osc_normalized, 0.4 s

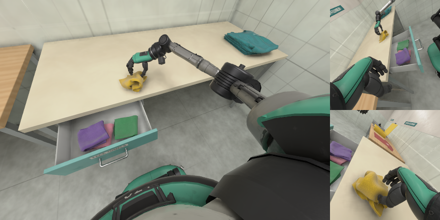R 654 -103 859, 10 28 -96, 32 90 29, 40, tips 15 19 124, 21 74 126, 4 75 125, -12 75 122, -28 77 109. L 418 480 951, 3 -10 -99, -46 88 -10, 35, tips 15 -22 124, 21 -72 125, 4 -72 125, -12 -72 122, -28 -75 109. Base. Head -23 49. Camera 132 -30 1266, 49 -26 -83, -39 -92 6

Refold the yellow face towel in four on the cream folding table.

[0.000, -0.096, 0.246, -0.002, -0.001, -0.139, 0.16, 0.000, 0.000, 0.000, 0.000, 0.000, 0.000, 0.000, 0.000, 0.000, 0.000, 0.000, 0.000, 0.000, 0.000, 0.000, 0.000, 0.000, 0.000, 0.000, 0.000, 0.000, 0.27, 0.000, 0.000, 0.000, 0.000, 0.000, 0.000, 0.000, 0.000, 0.000, 0.000, 0.000, 0.000, 0.000, 0.000, 0.000, 0.000, 0.000, 0.000, 0.000, 0.000]
